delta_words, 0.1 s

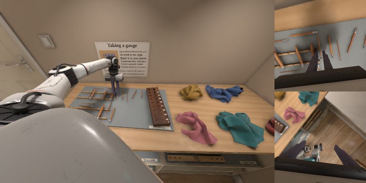R 344 213 -122, 7 99 13, 51 8 -86, 128. L -171 505 554, -1 98 -18, 100 0 -8, 20. Base. Head 42 41. Camera 544, 0 66 75, 100 0 0

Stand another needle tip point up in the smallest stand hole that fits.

R right 0 L down 13 near 3 tipaway 0 B500500500 E499500
